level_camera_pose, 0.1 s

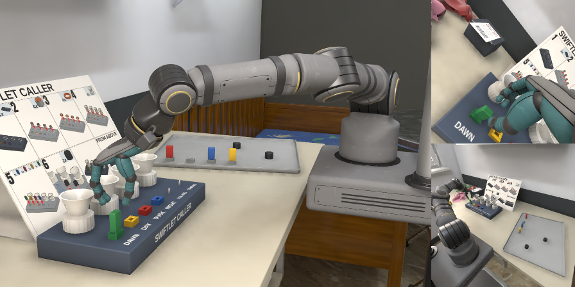R -167 287 753, 2 100 1, -95 1 31, 26, tips 13 19 104, 20 58 105, 6 58 105. Base. Camera 395, 0 24 97, 100 -1 0
R458572438502600501405501531026t500500500i500500500m500500500 B500500500

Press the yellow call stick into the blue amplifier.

R463567449502600501402502518026t500501501m500501500
